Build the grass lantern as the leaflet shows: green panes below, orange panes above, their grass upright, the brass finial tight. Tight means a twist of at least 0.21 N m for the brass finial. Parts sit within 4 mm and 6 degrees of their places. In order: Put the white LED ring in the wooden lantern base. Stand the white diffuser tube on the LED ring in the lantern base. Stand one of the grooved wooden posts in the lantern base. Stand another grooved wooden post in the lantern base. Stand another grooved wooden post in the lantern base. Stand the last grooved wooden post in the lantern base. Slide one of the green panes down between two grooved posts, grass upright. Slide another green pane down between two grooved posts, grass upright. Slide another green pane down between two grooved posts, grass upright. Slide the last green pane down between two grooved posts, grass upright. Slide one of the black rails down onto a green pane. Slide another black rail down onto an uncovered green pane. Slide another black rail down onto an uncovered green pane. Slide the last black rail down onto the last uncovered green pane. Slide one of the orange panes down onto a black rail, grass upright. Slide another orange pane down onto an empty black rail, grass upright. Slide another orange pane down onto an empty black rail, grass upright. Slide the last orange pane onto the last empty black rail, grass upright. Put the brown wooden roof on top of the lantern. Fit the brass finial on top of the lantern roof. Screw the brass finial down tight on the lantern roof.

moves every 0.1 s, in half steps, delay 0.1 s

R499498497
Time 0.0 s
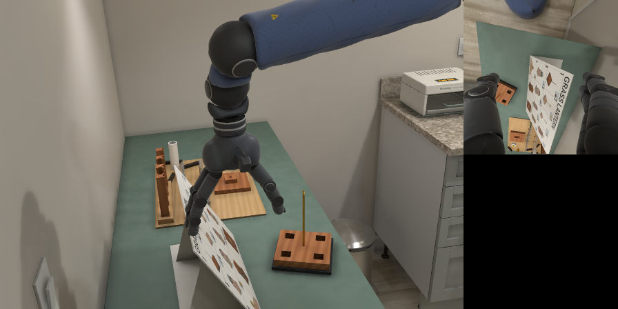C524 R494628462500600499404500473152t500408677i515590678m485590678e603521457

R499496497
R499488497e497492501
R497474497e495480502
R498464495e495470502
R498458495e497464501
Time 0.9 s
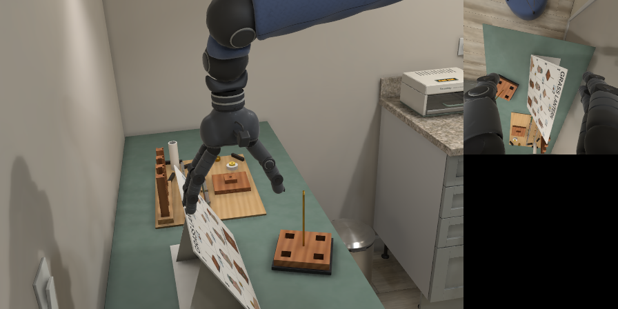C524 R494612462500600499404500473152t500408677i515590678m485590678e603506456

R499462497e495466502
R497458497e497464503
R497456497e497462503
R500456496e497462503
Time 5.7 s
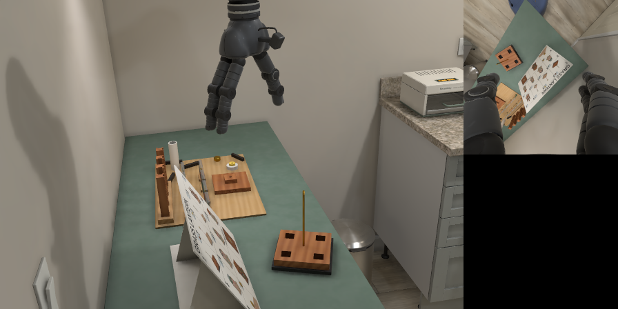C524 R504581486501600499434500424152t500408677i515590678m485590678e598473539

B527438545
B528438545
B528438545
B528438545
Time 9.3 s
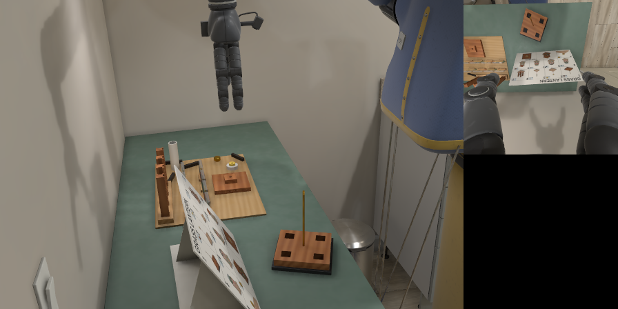C524 R493581519501600500507500400152t500408677i515590678m485590678e520473625

hold
R501492507t500501500i500499500m500499500e505492504
R501490518t500510500i500490500m500490500e514478513
R503506543t500512500i500488500m500488500e510482537
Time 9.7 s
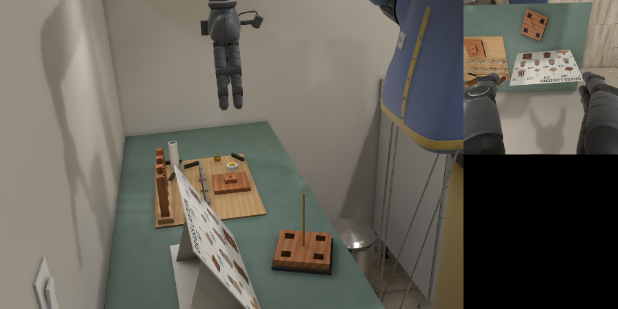C524 R493580523501600500507500400147t500414677i515584679m485584679e521471627

R502528569499498502500t500511499i500489499m500489499e493500565
R499544585497496501500t500508499i500490499m500490499e480518583
R498550589496494500500t500507500i500489500m500489500e472532593
R498554589495492502500t500506500i500488500m500488500e469544600
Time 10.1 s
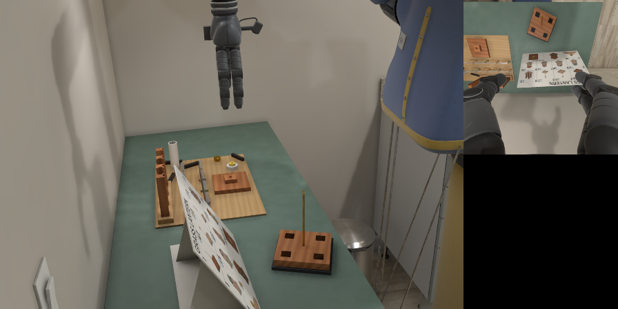C524 R492589539500600498510498401125t500424677i515572678m485572678e519473644

R499554585494490504500t500506500i500488500m500488500
R502554584493488506500t500507500i500488500m500488500
R502552584493486506500t500508500i500488500m500488500
R502554584493486506500t500508500i500488500m500488500e497536595
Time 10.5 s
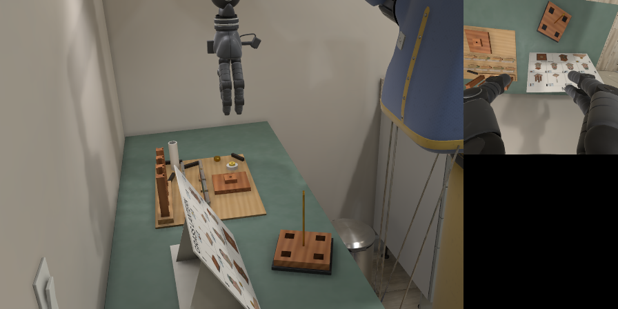C524 R491602559496600492520493402103t500432677i515558678m485558678e515482668

R500554583495488506500t500509500i500488500m500488500e502534595
R500554583493488506500t500509500i500488500m500488500e504542598
R499556585493488506500t500510500i500488500m500488500e508546600
R499554585495486506500t500510500i500495500m500495500e513548600
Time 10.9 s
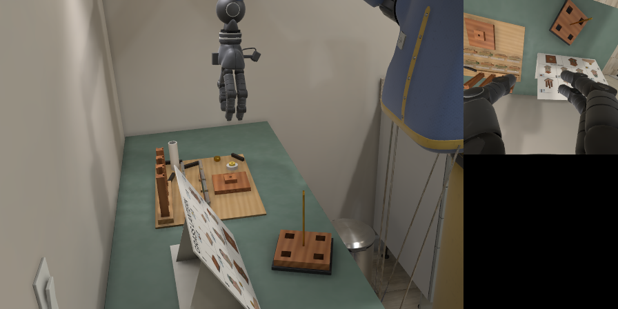C524 R491616581492599486531489406075t500445677i515542678m485542678e517490689

R499554585495486506500t500510500i500495500m500495500e517550600
R500554583495488506500t500511500i500496500m500496500e523552602
R500554583495488506500t500512500e527554602
R499554585494488508500t500505499i500495499m500495499e533558602
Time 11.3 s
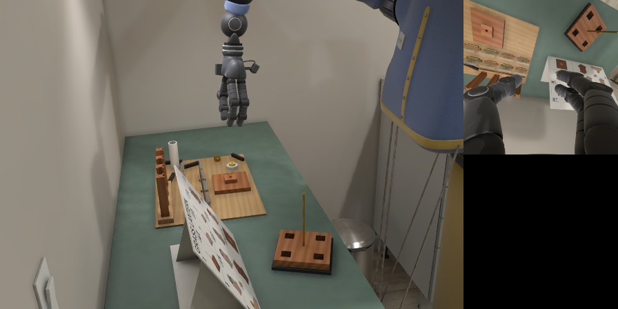C524 R490628598490598481540487409060t500456677i515538678m485538678e522501711

R501554586494488508500t500502500i500499500m500499500e541558604
R499554585494488508500t500504500i500497500m500497500e546560597
R499554585494488508500t500510498i500494499m500494499
R500554583494488508500t500502500i500499500m500499500
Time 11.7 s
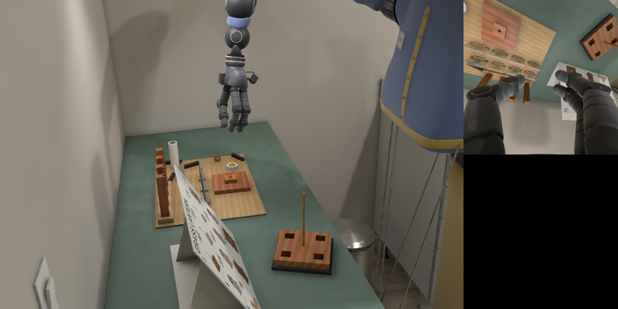C524 R489640617486596475550485415050t500462676i515535678m485535678e532514733

R499556585496488509500i500503500m500503500e562564591
R498554584496488509500e567560585
R499554585496488509500e575564583
R500554583496490509500e577562578
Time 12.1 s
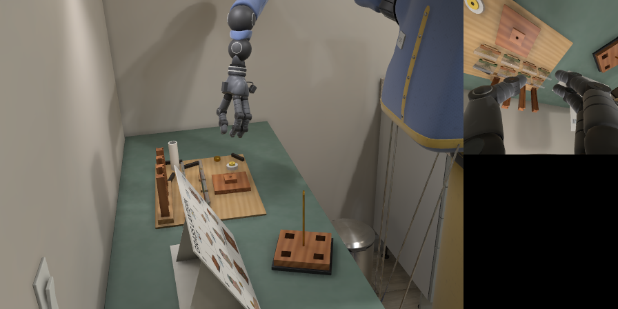C524 R488654637483594469559485421053t500461676i515537678m485537678e546527751

R499552581496490509500e579570573
R498554582496488509500
R498554584496488509500
R498556582495490511500
